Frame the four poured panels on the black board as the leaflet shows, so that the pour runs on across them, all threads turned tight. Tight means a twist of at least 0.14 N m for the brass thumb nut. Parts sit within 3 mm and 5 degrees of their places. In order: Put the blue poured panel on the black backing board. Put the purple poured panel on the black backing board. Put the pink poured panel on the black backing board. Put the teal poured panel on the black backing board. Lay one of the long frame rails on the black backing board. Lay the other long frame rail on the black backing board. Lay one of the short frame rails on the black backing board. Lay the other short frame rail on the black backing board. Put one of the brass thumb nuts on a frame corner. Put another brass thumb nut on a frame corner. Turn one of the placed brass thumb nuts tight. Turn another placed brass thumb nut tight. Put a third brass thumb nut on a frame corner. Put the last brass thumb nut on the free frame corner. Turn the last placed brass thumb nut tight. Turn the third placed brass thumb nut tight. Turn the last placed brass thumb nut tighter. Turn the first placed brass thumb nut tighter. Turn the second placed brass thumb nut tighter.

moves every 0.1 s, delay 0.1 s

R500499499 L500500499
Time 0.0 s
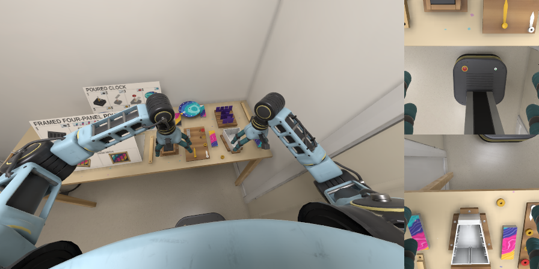C555 R553631326500600500401500486112t519434631i519566631m481566631r481434631e600604272 L473625316500600500599500514112t519566631i519434631m481434631r481566631e407581279 E493555

E509497
E531491
E563481
L499499499 E597471
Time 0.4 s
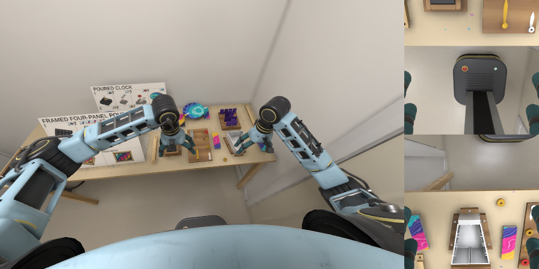C552 R567632317500600500400500502112t519434631i519566631m481566631r481434631e604605256 L487626319500600500600500498112t519566631i519434631m481434631r481566631e416582293 E501552

E624462
E642457
E647455
E639458
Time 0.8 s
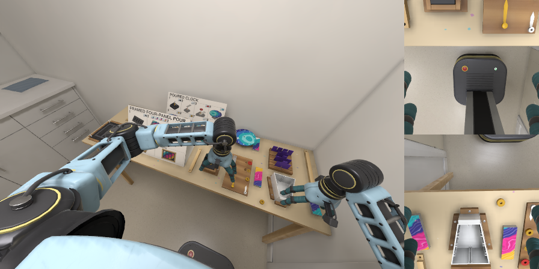C544 R601635273500600500414500551112t519434631i519566631m481566631r481434631e604608201 L532629315500600500586500450112t519566631i519434631m481434631r481566631e457585326 E531544

E619464
E588474
E552484
hold
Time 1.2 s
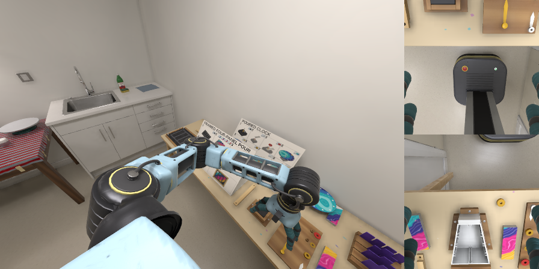C536 R610638225500600500444500583112t519434631i519566631m481566631r481434631e581610160 L566632293500600500556500417112t519566631i519434631m481434631r481566631e504588336 E556536

hold
hold
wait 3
E497501
E481508
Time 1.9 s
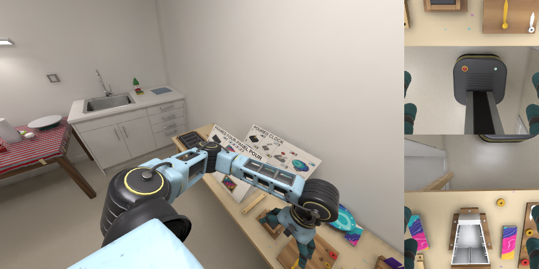C535 R610638224500600500445500584112t519434631i519566631m481566631r481434631e580610159 L567632292500600500555500416112t519566631i519434631m481434631r481566631e505588336 E557535

E452518
E418531
E388543
E368551
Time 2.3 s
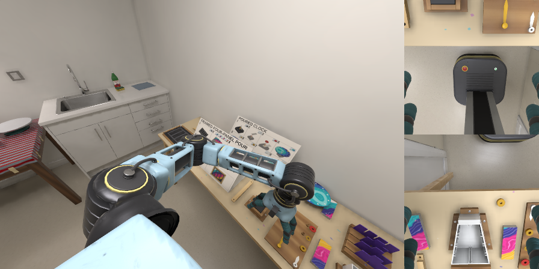C542 R607636254500600500424500565112t519434631i519566631m481566631r481434631e597608184 L547630308500600500576500435112t519566631i519434631m481434631r481566631e476586333 E541542

E361553
E368550
E389542
E422530
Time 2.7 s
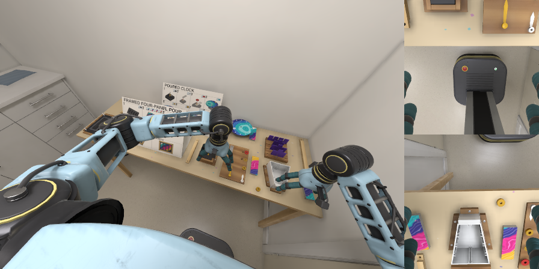C553 R582632304500600500402500520112t519434631i519566631m481566631r481434631e607604237 L503626321500600500598500480112t519566631i519434631m481434631r481566631e429582308 E512553

hold
hold
hold
hold
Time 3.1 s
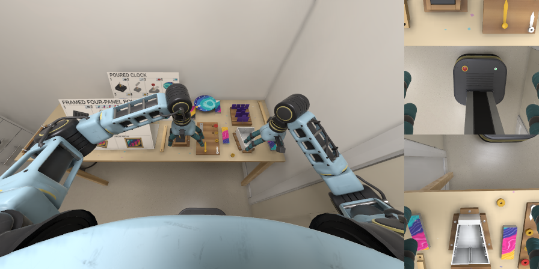C557 R566631319500600500400500500112t519434631i519566631m481566631r481434631e604603259 L485625320500600500600500500112t519566631i519434631m481434631r481566631e415580292 E500557

hold
hold
hold
B502501498
B507506489
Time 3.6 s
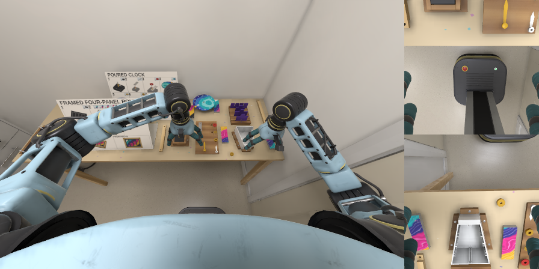C557 R565631320500600500400500499112t519434631i519566631m481566631r481434631e604603259 L485625320500600500600500501112t519566631i519434631m481434631r481566631e414580292 E500557

B515512476
B525519463
B533525452
B540530442
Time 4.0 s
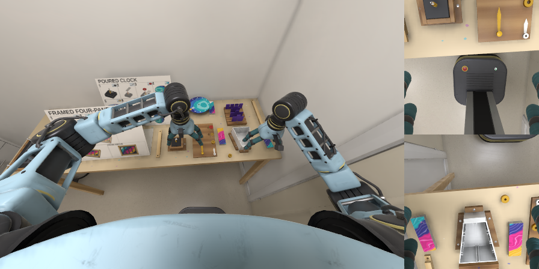C557 R565631320500600500400500499112t519434631i519566631m481566631r481434631e603603261 L484625321500600500600500501112t519566631i519434631m481434631r481566631e414580293 E500557

R498500501 B546533434
B550536428
B553537424
B554538422
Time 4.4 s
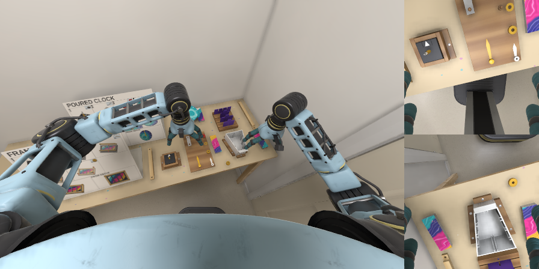C557 R566631320500600500400500499112t519434631i519566631m481566631r481434631e604603260 L485625320500600500600500501112t519566631i519434631m481434631r481566631e415580292 E500557

B553537424
B550536428
B545533434
B539529441
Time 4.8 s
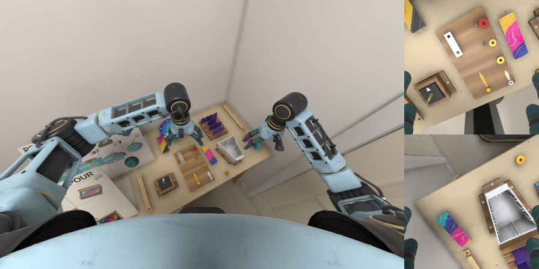C557 R566631319500600500400500499112t519434631i519566631m481566631r481434631e606603258 L485625320500600500600500501112t519566631i519434631m481434631r481566631e415580287 E500557

B533524452
B525519464
B516512476
L501499497 B507505489
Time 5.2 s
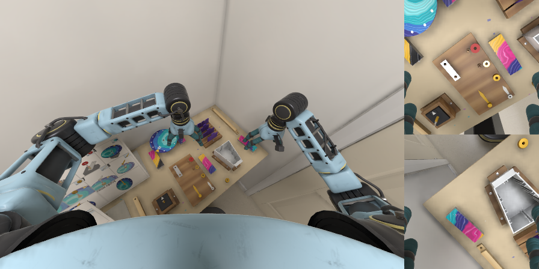C558 R566631319500600500400500499112t519434631i519566631m481566631r481434631e605603258 L485625319500600500600500501112t519566631i519434631m481434631r481566631e415580290 E500557

hold
hold
hold
hold
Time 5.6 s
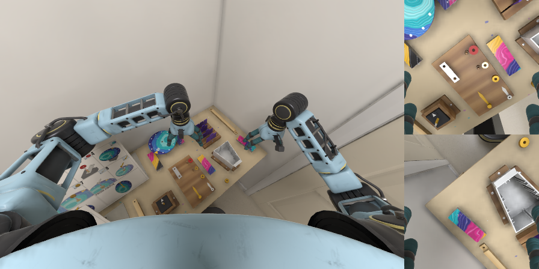C557 R565631320500600500400500499112t519434631i519566631m481566631r481434631e604603260 L485625320500600500600500501112t519566631i519434631m481434631r481566631e414580292 E500557

hold
Lt500501500i500499500m500499500r500501500
Lt500508496i500492496m500492496r500508496
Lt500518490i500482490m500482490r500518490
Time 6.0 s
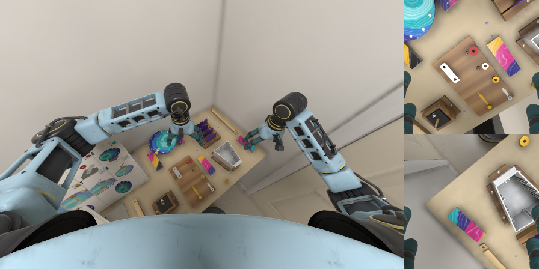C557 R565631319500600500400500499112t519434631i519566631m481566631r481434631e604603259 L485625320500600500600500501112t519569630i519432630m481432630r481568630e415580291 E500557

Lt500524485i500476485m500476485r500524485
Lt500520486i500479485m500479485r500521485
hold
hold
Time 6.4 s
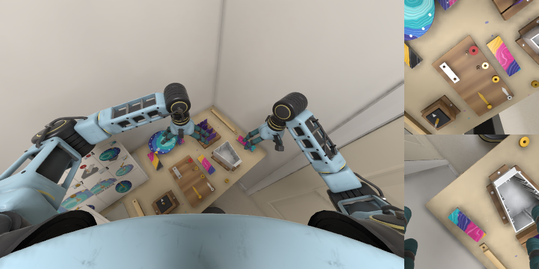C557 R565631319500600500400500499112t519434631i519566631m481566631r481434631e604603259 L485625320500600500600500501112t519593614i519408615m481408615r481592615e414580292 E500557

hold
hold
Rt500498499i500502499m500502499r500498499
Rt500492496i500509496m500509496r500491496
Rt500482490i500518490m500518490r500482490
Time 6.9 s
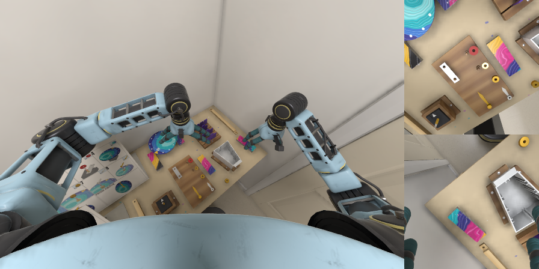C557 R565631319500600500400500499112t519431630i519568630m481568630r481432630e604603259 L485625320500600500600500501112t519595613i519406613m481406613r481594613e414580292 E500557

Rt500477485i500524485m500524485r500476485
Rt500480486i500521485m500521485r500479485
hold
hold
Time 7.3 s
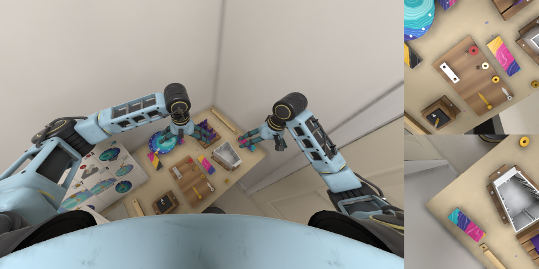C557 R565631319500600500400500499112t519406613i519593614m481593614r481407614e604603259 L485625320500600500600500501112t519595613i519406613m481406613r481594613e414580292 E500557

hold
hold
R500507504500504500500t500512508i500488508m500488508r500512508e502497503 L504508498500505500500t500488508i500512508m500512508r500488508
R501516511500510500500t500514509i500487509m500487509r500513509e503495506 L509519497500511500500t500486509i500513509m500513509r500487509
R502530522501518499500i500488507m500488507r500512507e502493510 L517536495500520500500i500513508m500513508r500487508
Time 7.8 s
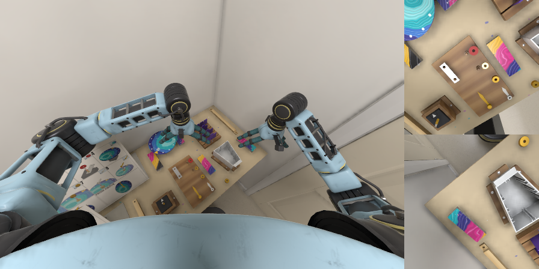C557 R565632320500600500400500502112t519412618i519589617m481589617r481411617e605602260 L486626320500600500600500498112t519588618i519411617m481411617r481589617e416581292 E500557

R504541531502524499500t500510507i500489507m500489507r500511507e493499513 L524549494500528500500t500490506i500511507m500511507r500488507
R504550538502529499500t500509506i500490506m500490506r500510506 L529558492500534499500t500494503i500511506m500511506r500489506
R505554540502532499500t500510505i500487506m500487506r500513506 L531562492501536499500t500495503i500505503m500505503r500495503
R504554540503532499500t500504502i500495503m500495503r500505503 L531562491501536499500t500489505i500517507m500517507r500484507
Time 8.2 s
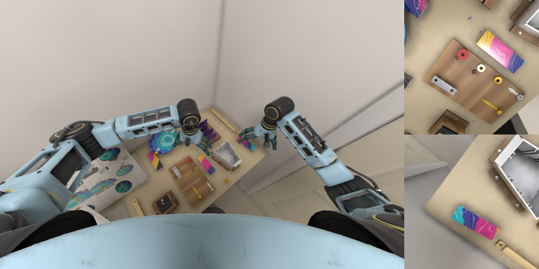C557 R567649333501600500406501535112t519427627i519574626m481574626r481426626e599603265 L495646318499600499592500460112t519576625i519425626m481425626r481575625e424587292 E500557

R504551538504530499500t500510504i500487505m500487505r500513505 L529559492501535499500t500499501i500499500m500499500r500501500
R503544532504526499500t500499500i500501500m500501500r500499500 L525552492501530499500t500493503i500513505m500513505r500488505
R502536526503521499500i500503499m500503499r500497499 L521542494501525499500t500505498i500493497m500493497r500506497
R501526519503515499500 L515530495501518499500i500494497m500494497
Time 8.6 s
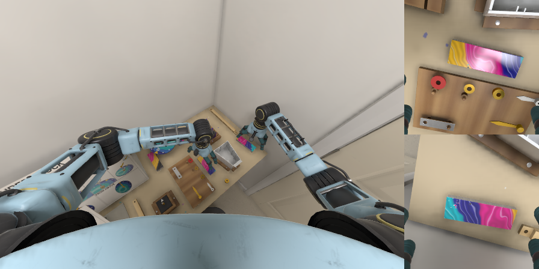C557 R568664344502600501421501561112t519431629i519568629m481568629r481432629e589606271 L504663316499600499573500432112t519570628i519433629m481433629r481567629e435592292 E500557

R500517512502511499500 L510520496501513499500t500505498
R500509506 L505511498
R499503502
Lr500501500
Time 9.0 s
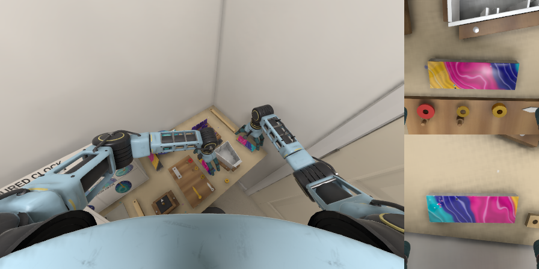C557 R569670349503600502429501571112t519428628i519572628m481572628r481428628e586606274 L508670315499600500562500422112t519575626i519426626m481426626r481574626e439593291 E500557

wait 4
R499498499 L499499498
hold
hold
hold
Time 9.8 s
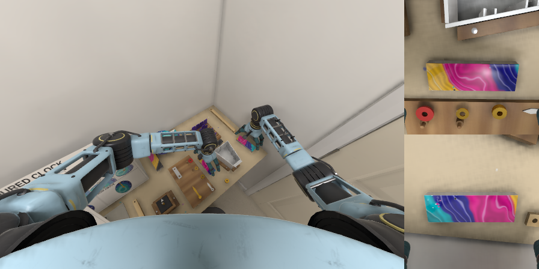C557 R568670349503600502429500571112t519428628i519572628m481572628r481428628e586606274 L508670315500600500562500422112t519575626i519425626m481425626r481575626e438593291 E500557

R499509498 L499510499
R498520497 L499520499
R498528497 L499527498
R498528498 L500527498
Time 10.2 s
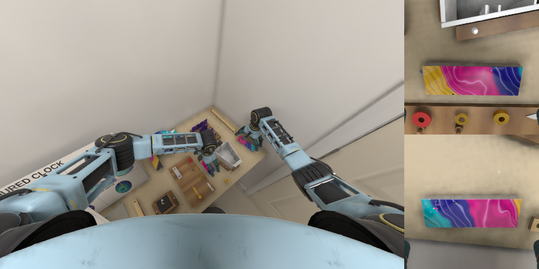C557 R568676349503600502429501571112t519428628i519572628m481572628r481428628e584606274 L508676315499600500562500422112t519575626i519425626m481425626r481575626e440595290 E500557

R499523498 L500522499
R499516499 L499516499
R499508499 L499508499
hold
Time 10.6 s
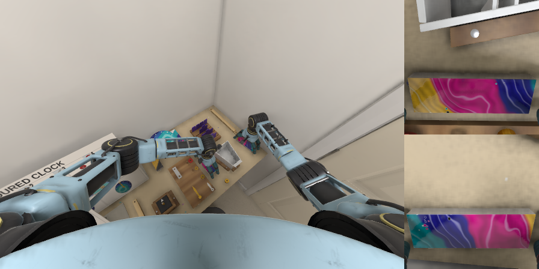C557 R568683349503600502429500571112t519428628i519572628m481572628r481428627e582607275 L508683315499600500562500422112t519575626i519425626m481425626r481575626e442597289 E500557

hold
L499500499
hold
Rt500507503i500495503m500495503r500505503 Lt500494504i500505503m500505503r500494504
Rt500513504i500489504m500489504r500511504 Lt500488505i500511505m500511505r500488505
Rt500512503i500488503m500489503r500512503 Lt500487504r500488504
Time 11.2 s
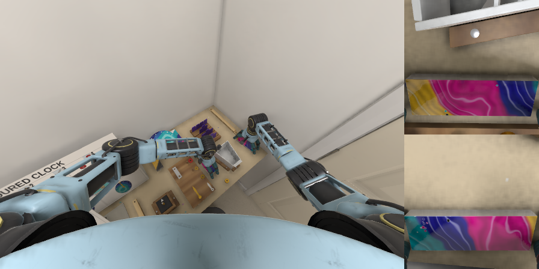C557 R568683349503600502429500571112t519431629i519570629m481570629r481430629e582607275 L508683315499600500562500422112t519572628i519428627m481428627r481572628e442597288 E500557

Rt500503501i500500501m500501500r500505501 Lt500489502i500509503m500509503r500489502
Rt500507503i500493503m500494503r500504502 Lt500494502i500502501m500501501r500500501
Rt500511504i500484506m500485506r500510504 Lt500491504i500509504m500509504r500494504
Rt500514504i500478506m500479506r500514505 Lt500487504i500517506m500517506r500486505
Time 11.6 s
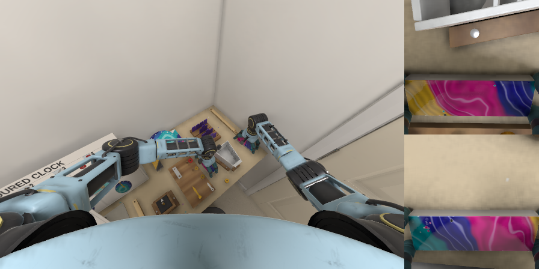C557 R568683349503600502429500571112t519435630i519569629m481569630r481434630e582607275 L508683315499600500562500422112t519565630i519430628m481430629r481566630e442597289 E500557

Lt500486504i500520506m500519506r500484505
R500498499i500480506m500481505r500514504 L499498499r500486504
R500490499i500482505m500482505 L499490499
R500477499 L499478500500499500500
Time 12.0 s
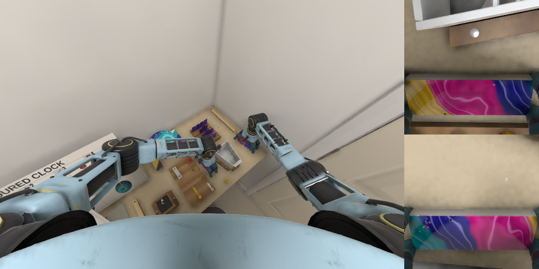C557 R568682349503600502429500571112t519435630i519568630m481567630r481434630e582607275 L507682314499600500562500422112t519564631i519431629m481431629r481565631e442597289 E500557

R499460498 L496462504500494499500
R495449495500496500500 L491450509500487500500
R482451482499482500500 L483443517500476500500e476484509
R467460468498465500500 L476440524500465500500
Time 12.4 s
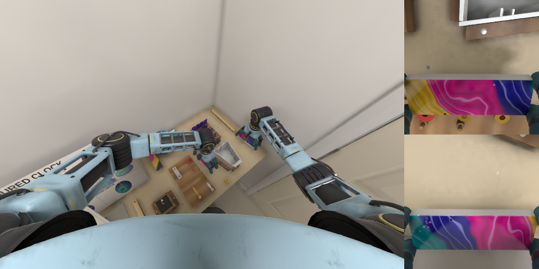C557 R566667347503600503425500566112t519435631i519567630m481567630r481434630e587606272 L505667317500600500572500431112t519564631i519431629m481431629r481565631e435592292 E500557

R454470456498452500500 L472439529500459500500
R449476450497446500500 L470438530499456500500
R447479448497444500500 L470438531499456501500
R447479448497443500500 L471438531499456501500
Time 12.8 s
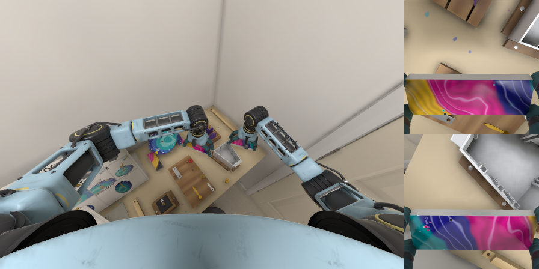C557 R551657331502600503401502512112t519435631i519568630m481567630r481434630e593607267 L495645328501600500597499474112t519564631i519431629m481431629r481565631e426585294 E500557

R447480448497443500500 L471438531500456501500
R448480448497444500500 L471438531500456501500
R449480449497445500500 L471439530500457501500m500519505r500488503
R451481451498447501500 L472442528500459500500
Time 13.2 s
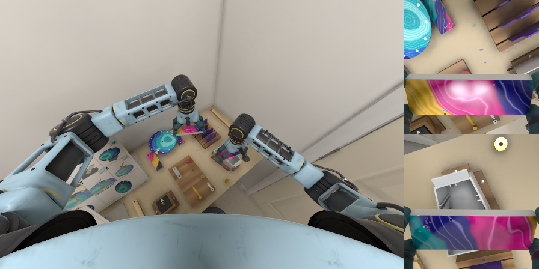C557 R533650314501600502415502447112t519435631i519568629m481567630r481434630e593606267 L485624339500600500596500526112t519564631i519431629m481431629r481565631e422578296 E500557

R457483457498453501500 L476449525500464500500e496472508
R464486464498461501500e487496515 L481458520500470500500e497470507
R473489474498471501500e491493517 L486469514500478501500e498473506
R482493482499481500500e494493515 L491479509500486501500e499481504
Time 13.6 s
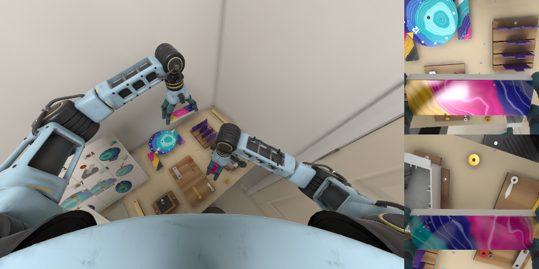C557 R520645301500600501450501413112t519435631i519568629m481567630r481434630e589606272 L478609347500600500579500561112t519564631i519431629m481432629r481565631e420568298 E500557

R490496489499489500500 L495489504500492500500e499490502
L498494501500497500500
L500498499
R500499499499500501500 L500499499
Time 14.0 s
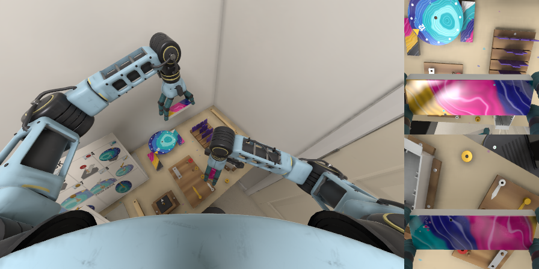C557 R517644298500600500459500409112t519435631i519568629m481567630r481434630e588605274 L477606348500600500575500566112t519564631i519431629m481432629r481565631e420566299 E500557

hold
hold
hold
B496503507
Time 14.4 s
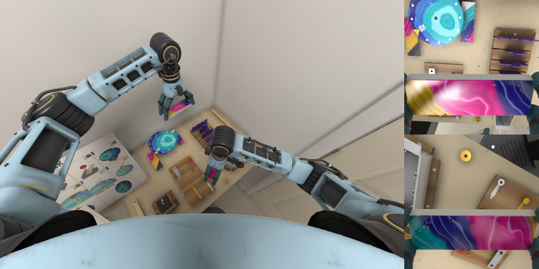C557 R517644298500600499459499409112t519435631i519568629m481567630r481434630e588605274 L477606348500600500575500566112t519564631i519431629m481432629r481565631e420566299 E500557

B489508518
B481513531
R496498495501500499500i500481506r500513504 B473518543
B466522555
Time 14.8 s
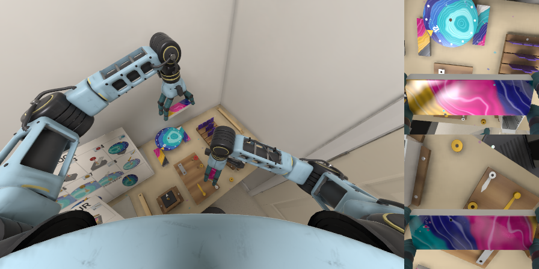C558 R517644297499600499459499409112t519435631i519568629m481567630r481434630e587605273 L476606347499600499575501566112t519564631i519431629m481432629r481565631e418566297 E500557

Li500520506r500489504 B460525564
B456528570
B454530574
B452530577
